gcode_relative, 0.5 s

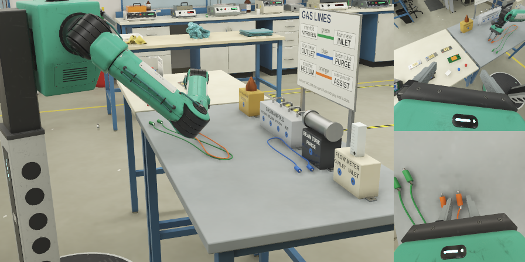R 536 -59 16, 8 36 -93, 98 -22 0, 34. L 417 516 364, 57 -57 -59, -79 -58 -20, 110. Base. Camera -436 -1774 602, 48 83 -30, 86 -51 -3

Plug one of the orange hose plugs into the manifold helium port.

T1 G91 G1 X0.1 Y0.2 Z-0.4 A-0.1 B0.0 C0.3 S25.0
